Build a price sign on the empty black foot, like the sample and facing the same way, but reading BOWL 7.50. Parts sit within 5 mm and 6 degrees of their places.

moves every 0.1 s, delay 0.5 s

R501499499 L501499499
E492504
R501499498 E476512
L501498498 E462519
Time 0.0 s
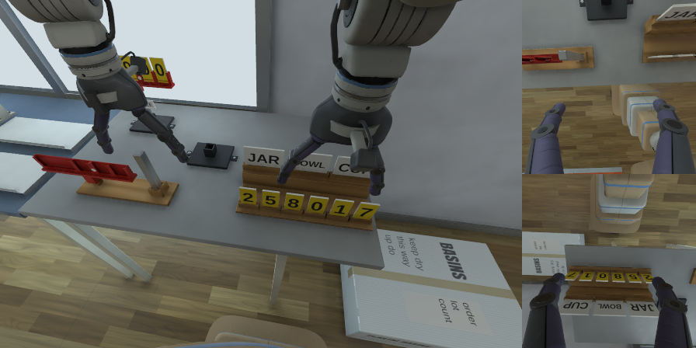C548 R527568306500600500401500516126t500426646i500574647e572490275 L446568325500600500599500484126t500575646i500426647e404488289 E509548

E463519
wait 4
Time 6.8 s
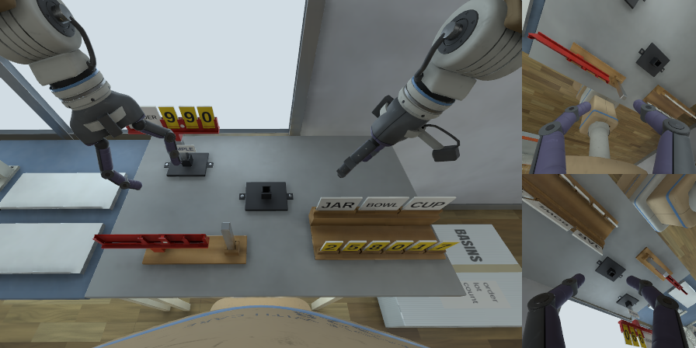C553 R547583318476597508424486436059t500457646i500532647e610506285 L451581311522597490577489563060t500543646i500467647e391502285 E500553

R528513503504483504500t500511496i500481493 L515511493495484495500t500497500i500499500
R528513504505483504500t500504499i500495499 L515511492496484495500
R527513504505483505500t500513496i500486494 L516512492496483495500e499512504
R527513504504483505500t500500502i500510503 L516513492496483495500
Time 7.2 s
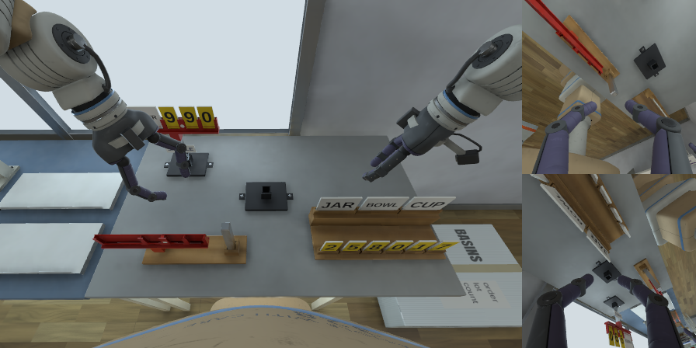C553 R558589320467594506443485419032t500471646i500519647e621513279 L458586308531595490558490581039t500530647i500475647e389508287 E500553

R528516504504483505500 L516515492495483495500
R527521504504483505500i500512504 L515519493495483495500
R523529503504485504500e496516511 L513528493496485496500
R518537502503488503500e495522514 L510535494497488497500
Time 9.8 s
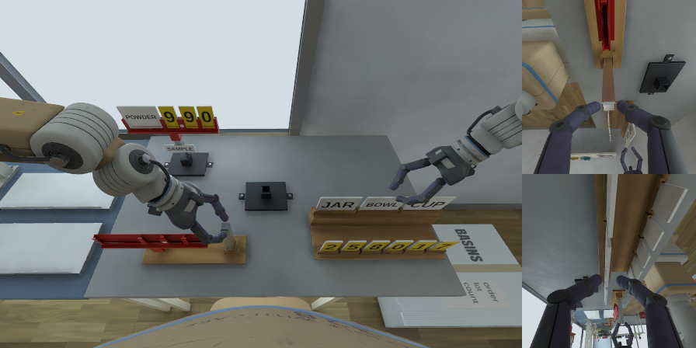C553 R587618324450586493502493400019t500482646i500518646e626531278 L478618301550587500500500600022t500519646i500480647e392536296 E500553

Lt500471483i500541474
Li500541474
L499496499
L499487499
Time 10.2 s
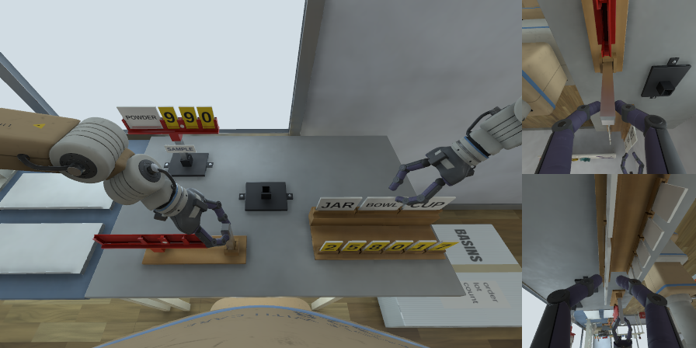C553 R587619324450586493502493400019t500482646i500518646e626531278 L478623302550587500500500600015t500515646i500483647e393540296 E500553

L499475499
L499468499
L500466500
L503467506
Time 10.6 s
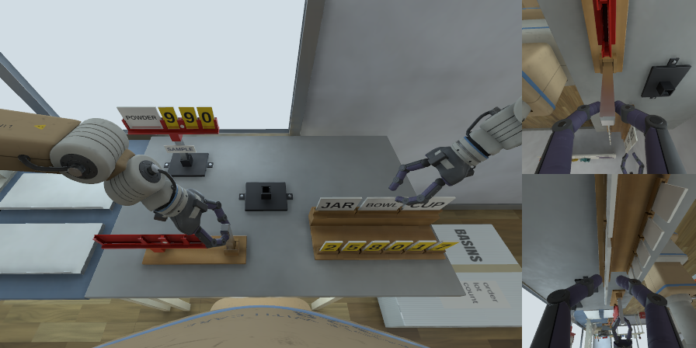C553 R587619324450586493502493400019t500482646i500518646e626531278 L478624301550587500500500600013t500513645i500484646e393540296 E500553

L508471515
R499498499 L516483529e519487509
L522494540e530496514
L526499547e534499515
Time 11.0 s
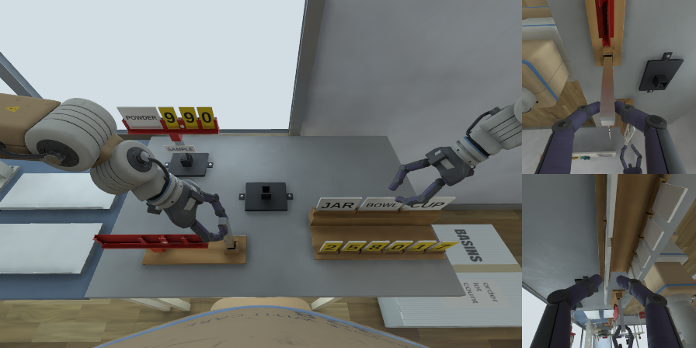C553 R587619324450586493502493400019t500482646i500518646e626531278 L478614302550587500500500600013t500513645i500484646e392534296 E500553

L526501546
L525501546
L525500546
L524502545
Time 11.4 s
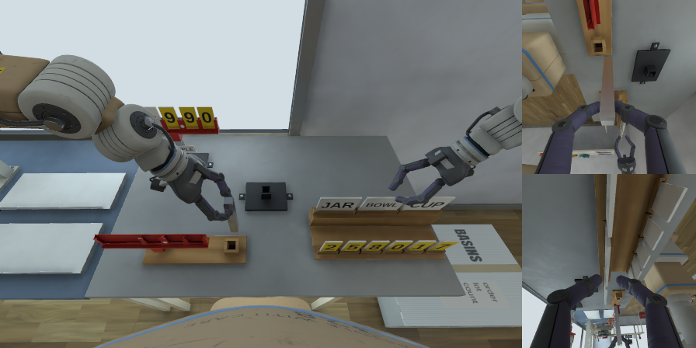C553 R587619324450586493502493400019t500482646i500518646e626531278 L483605311550587500500500600013t500513645i500484646e396527297 E500553

L522504541
L514510527
L506515514
L500511504
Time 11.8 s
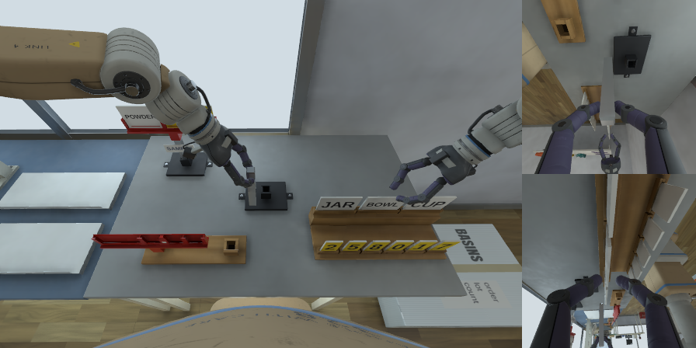C553 R587618324450586493502493400019t500482646i500518646e626531278 L494605331550587499500501600013t500513645i500484646e411526303 E500553

hold
L499499498
hold
L499499498
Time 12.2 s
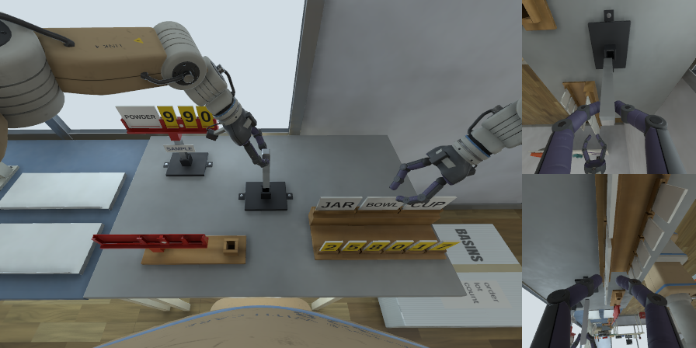C553 R587618324450586493502493400019t500482646i500518646e626531277 L502608345550587499500501600013t500513645i500484646e429529305 E500553

hold
L498499498
L498499497
hold
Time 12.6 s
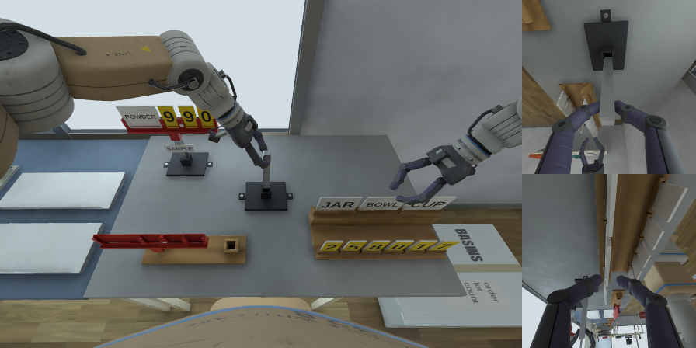C553 R587618324450586493502493400019t500482646i500518646e626531277 L503610346550587500500500600013t500513645i500484646e431532306 E500553

L498498498
hold
hold
L499503500499500500500
L500507500498500500500
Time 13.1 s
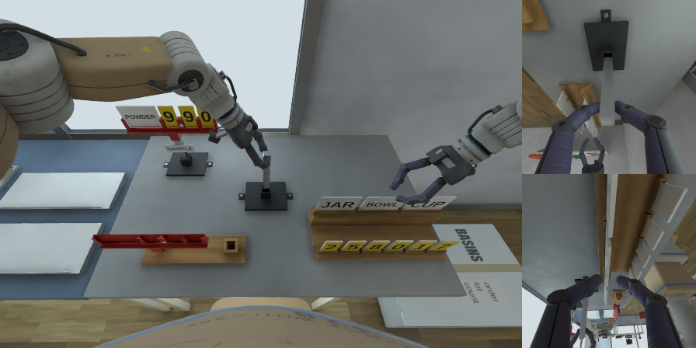C553 R587618324450586493502493400019t500482646i500518646e626531277 L503611346550587500500500600013t500513645i500484646e431532306 E500553

L500511499
L499513499
L498514498
L498514498
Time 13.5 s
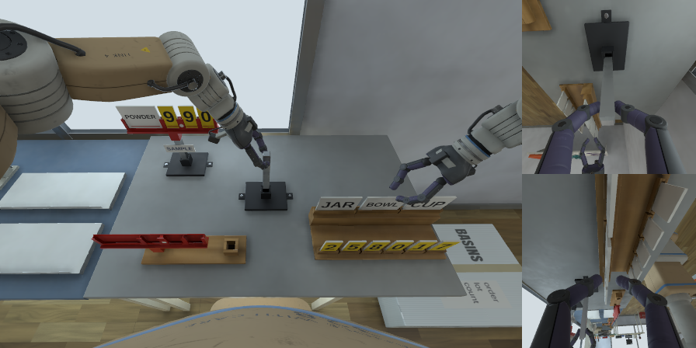C553 R587618324450586493502493400019t500482646i500518646e626531277 L502611346550587500500500600013t500513645i500484646e430532306 E500553

L499514499
L499513498t500479489i500533482
Lt500493497i500512496
L499501498t500501500i500499500
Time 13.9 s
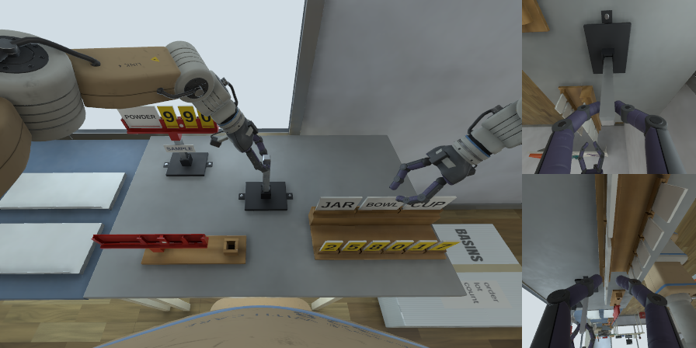C553 R587618324450586493502493400019t500482646i500518646e626531277 L503616347550587498500502600013t500513645i500484646e433535306 E500553

Lt500503500i500497500
Lt500504500i500495500
Lt500509500i500493500
Li500495500
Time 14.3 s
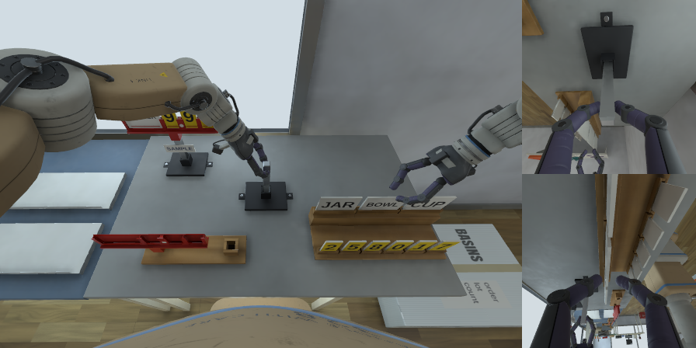C553 R587618324450586493502493400019t500482646i500518646e626531277 L503622347550587498500502600013t500513645i500484646e434540305 E500553

Li500498500
hold
hold
hold
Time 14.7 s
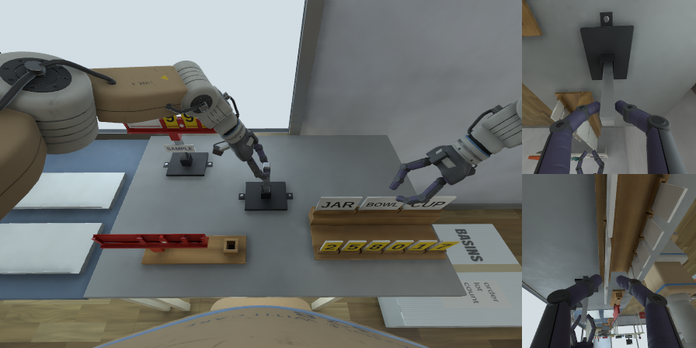C553 R587618324450586493502493400019t500482646i500518646e626531278 L503623347550587498500502600020t500517645i500480646e435540305 E500553

hold
hold
L499497498
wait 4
L494487498
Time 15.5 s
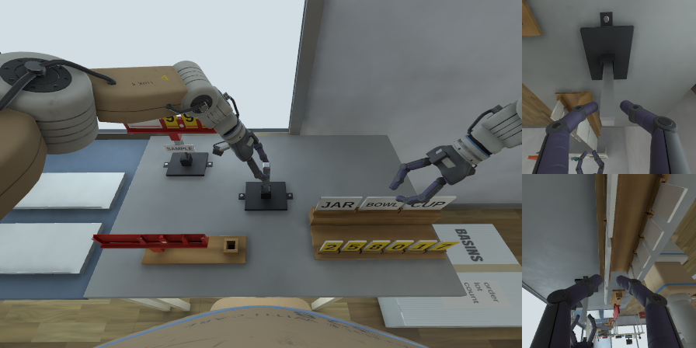C553 R587618324450586493502493400019t500482646i500518646e626531278 L503623347550587498500502600032t500525646i500476646e435540305 E500553

L489474498
L483466496t500494499i500510498
L476465491t500498500i500502500
L467477483499501500500t500491498i500513496e465480496
L458489476t500501501i500497501
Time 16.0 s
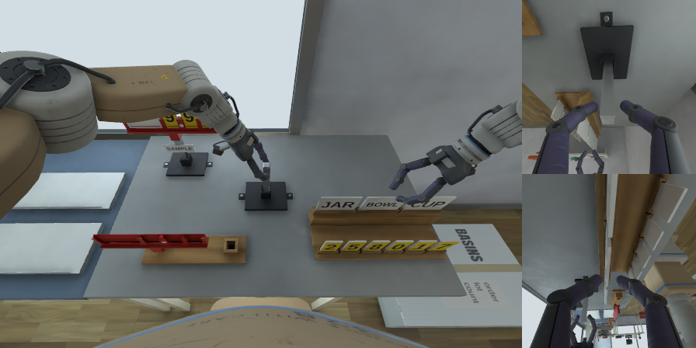C553 R587618324450586493502493400019t500482646i500518646e626531277 L503622347550587498500502600032t500525646i500476646e435540305 E500553

L455498472498501500500
L455501472
L455501472
L455501471498501500500
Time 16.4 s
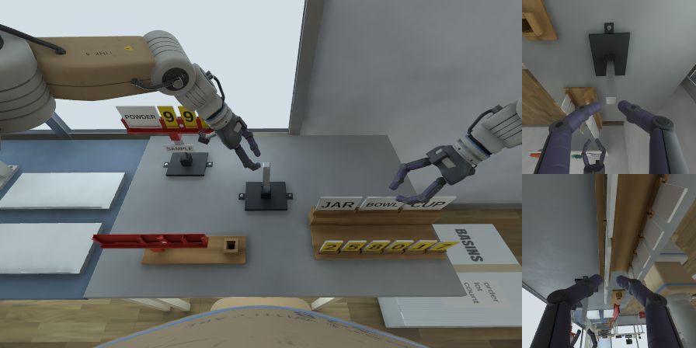C553 R587618324450586493502493400019t500482646i500518646e626531277 L495609345550587499500501600024t500521645i500481646e425532305 E500553

L456501471
L455501472498500500500
L455501472
L455501472498501500500
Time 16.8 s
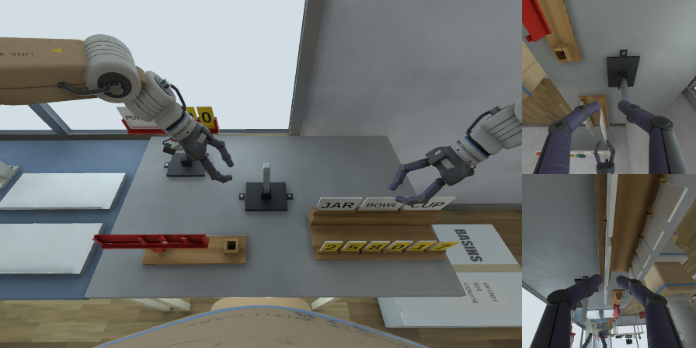C553 R587619324450586493502493400019t500482646i500518646e626531278 L476609334550587497500503600026t500522646i500479646e404528301 E500553

L456501472e469498470
L456502472498501500500e471499468
L456503472e473503466
L458508473e478505468
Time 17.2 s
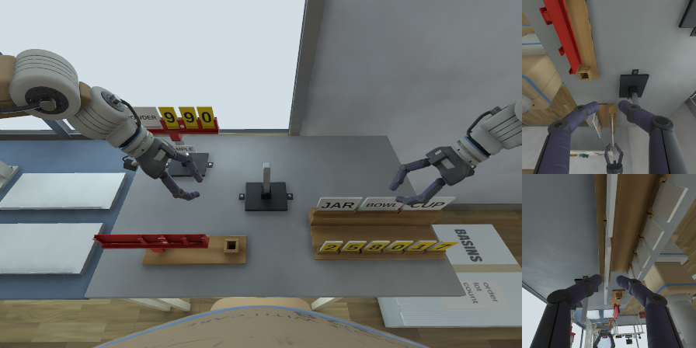C553 R587619324450586493502493400019t500482646i500518646e626531278 L458610322550587496500504600027t500522646i500478646e386529291 E500553

L465519478
L476530485499501500500
L487532492
L496526497
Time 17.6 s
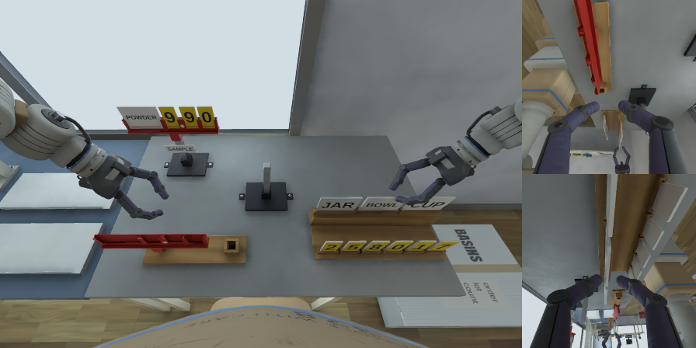C553 R587618324450586493502493400019t500482646i500518646e626531278 L439611311550586494501506600027t500522646i500478646e372528277 E500553

L500515498
hold
hold
hold
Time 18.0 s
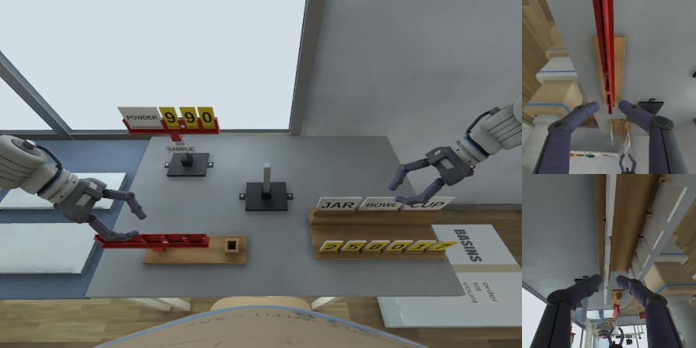C553 R587619325450586493502493400019t500482646i500518646e627531279 L426621303551586493502507600027t500522646i500478646e364533267 E500553

L500499500
hold
L502503500t500495500i500504500
L506509500
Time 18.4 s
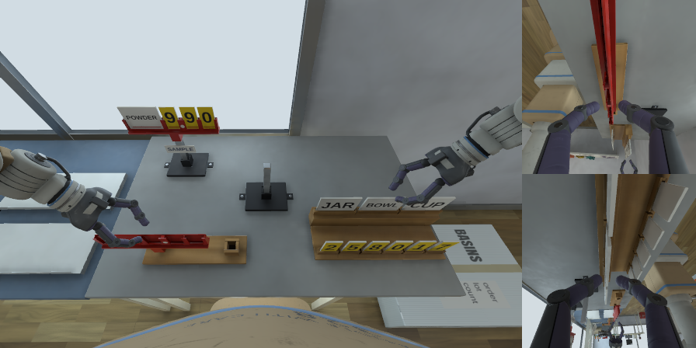C553 R587619324450586493502493400019t500482646i500518646e626531278 L426626303550586492502507600027t500522646i500478646e365536268 E500553

L508515500t500495500i500505500
L507517500t500495500i500505500
L503516499t500495500i500505500
L501514498t500495500i500505500
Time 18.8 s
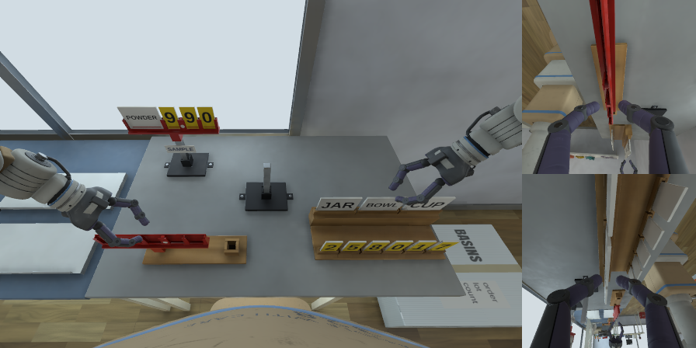C553 R587619325450586493502493400019t500482646i500518646e626531278 L426627303550586493502507600027t500522646i500478646e365536268 E500553

L500510498500499500500t500495500i500505500
Lt500495500i500505500
Lt500495500i500505500
Lt500495500i500505500
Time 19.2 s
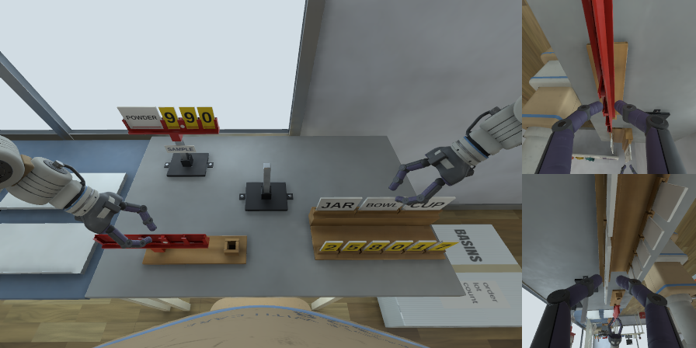C553 R587619324450586493502493400019t500482646i500518646e626531278 L429633303550586492502508600014t500515646i500484646e367539271 E500553

Lt500499500i500501500
L500499499t500489494i500517491
Lt500479487i500532480
L501499500t500472481i500540470
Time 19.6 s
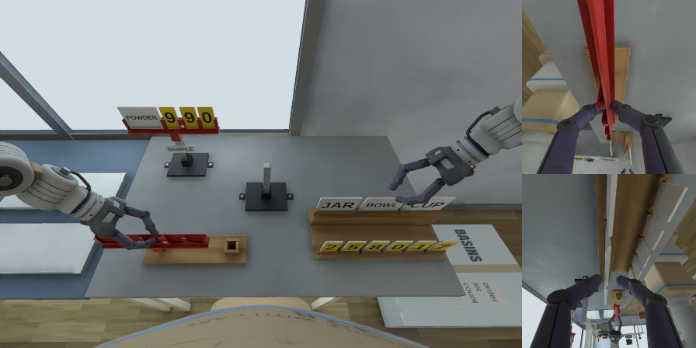C553 R587619324450586493502493400019t500482646i500518646e626531278 L429637303550586492502508600002t500509646i500490647e368541272 E500553

Lt500474482
L501499500t500474483
hold
hold
L500485499
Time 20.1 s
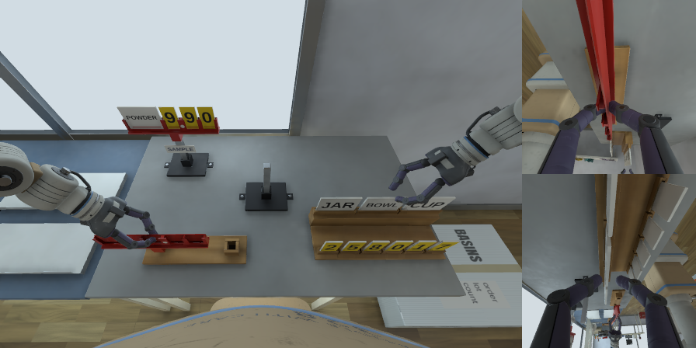C553 R587619324450586493502493400019t500482646i500518646e626531278 L429637303550586493502508600000t500505645i500492646e368541272 E500553

L500469499
L501456500
L504449501
L513450506
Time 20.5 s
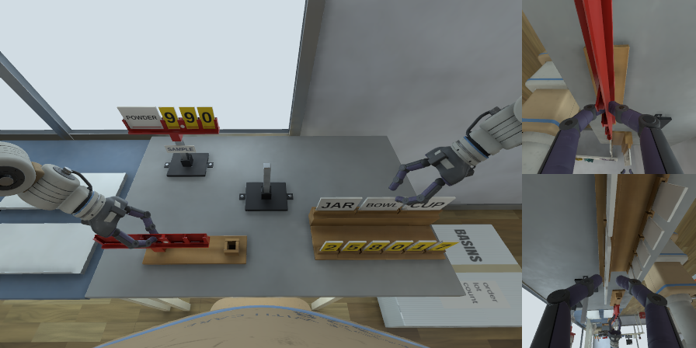C553 R587619324450586493502493400019t500482646i500518646e626531278 L429637303550586493502508600000t500505645i500492646e368541273 E500553

L524454512
L535466519
L542477523
L545485524e532487537
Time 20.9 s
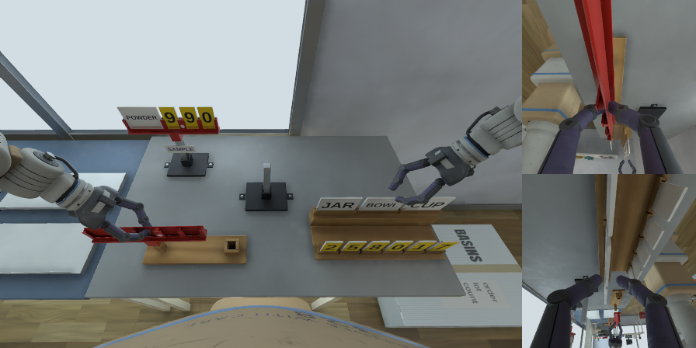C553 R587619324450586493502493400019t500482646i500518646e626531278 L430624304550586493501507600000t500505645i500492646e366537269 E500553

L546487524e536489536
L546487525
L545487525
L545488524
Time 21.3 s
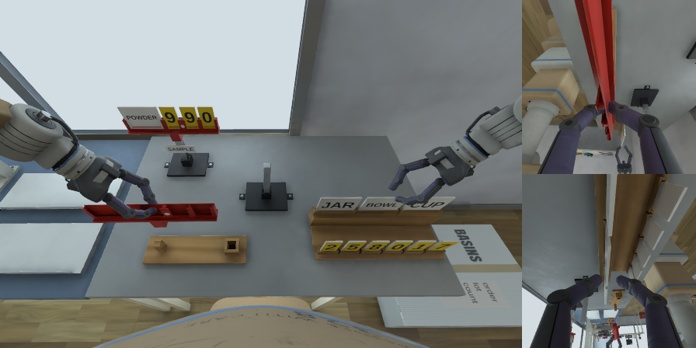C553 R587619325450586493502493400019t500482646i500518646e626531278 L441607310550586493501507600000t500505645i500492646e369530274 E500553

L546488525
L545488525
L546487525
L545488525
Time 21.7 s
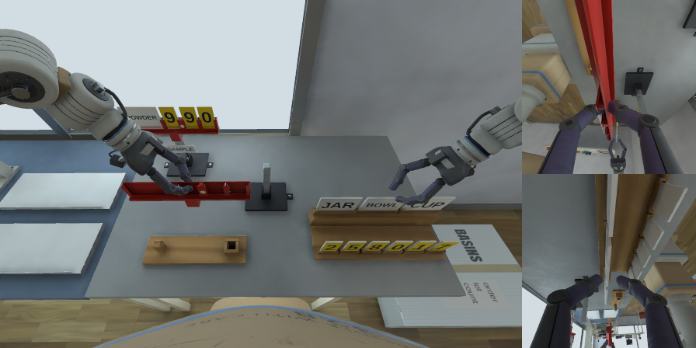C553 R587619324450586493502493400019t500482646i500518646e626531278 L460602321550586492502508600000t500505645i500492646e383525289 E500553

L544489524
L538493523
L531498521
L521506518
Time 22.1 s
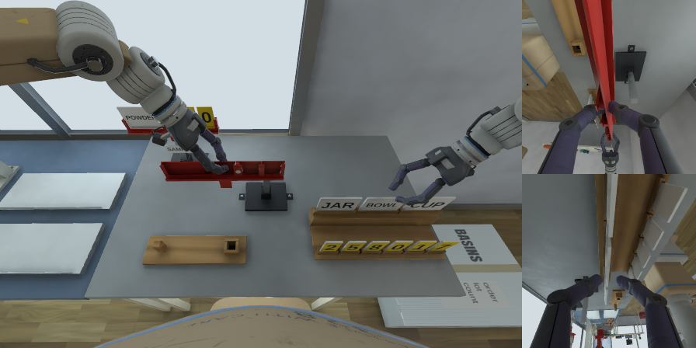C553 R587619324450586493502493400019t500482646i500518646e626531278 L480598332550586492502508600000t500505645i500492646e402523299 E500553

L514510515
L506507509
hold
L498499499
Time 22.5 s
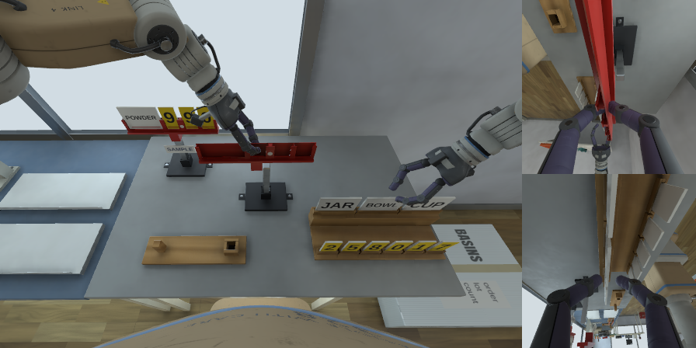C553 R587619324450586493502493400019t500482646i500518646e626531278 L498595343550586492502508600000t500505645i500492646e424522304 E500553

hold
hold
hold
hold
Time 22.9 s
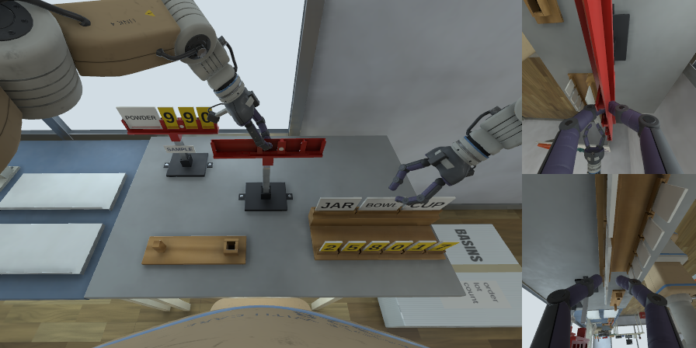C553 R587619324450586493502493400019t500482646i500518646e626531278 L504598348550586492502508600000t500505645i500492646e438526304 E500553

L497498496
hold
L497498497t500475484i500540470
hold
hold
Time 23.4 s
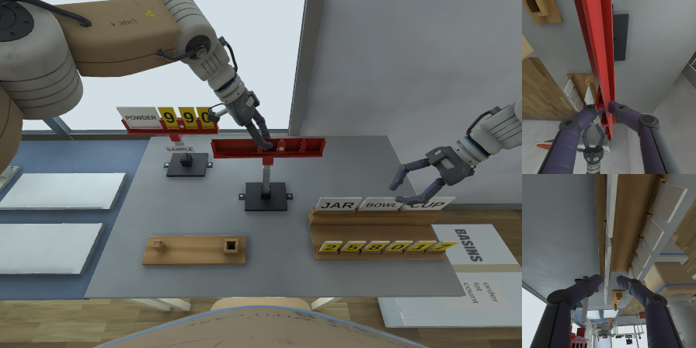C553 R587619324450586493502493400019t500482646i500518646e626531278 L504598349550586493502508600000t500505645i500492646e438526304 E500553

R495506498 L498504497500501500500
R492513498t500505500i500496500 L498511496
R492516499 L498516496500501499500
R495516499t500505500i500496500 L498517498
R497515498t500505500i500496500 L499518498500500500500
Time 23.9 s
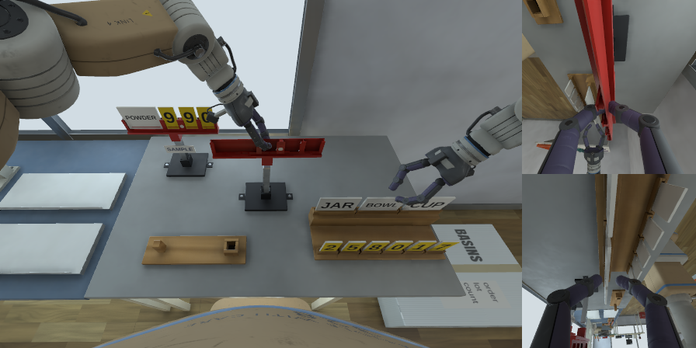C553 R587619324450586493502493400019t500482646i500518646e626531278 L503598348550586493502508600000t500505645i500492646e437526304 E500553

R499512498t500505500i500496500 L499516498t500480488i500532479
R499506499t500505500i500496500 L499510497t500493497i500512495
Rt500505500i500495500 Lt500501500i500499500
Rt500501500i500499500 Lt500503500i500497500
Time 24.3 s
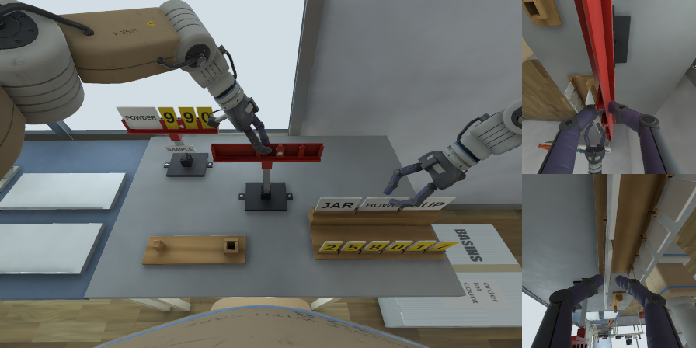C553 R584623324450586493502493400014t500485646i500515646e625534279 L503602348550586492503508600000t500505645i500492646e437528305 E500553

Rt500510495i500484492 Lt500505500i500496500
Rt500521488i500469481 Lt500511500i500491500
Rt500528481i500460471 Lt500511500i500492500
Lt500507500i500495500
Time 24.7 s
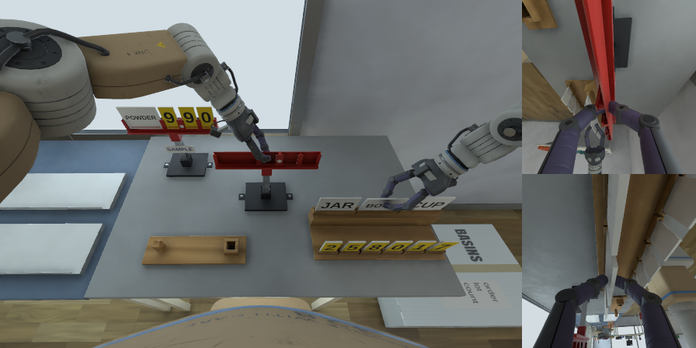C553 R584629324450586493502492400004t500491646i500511646e624537280 L503609348550586492503508600000t500505645i500492646e438533305 E500553

Lt500502501
Rt500526483
hold
hold
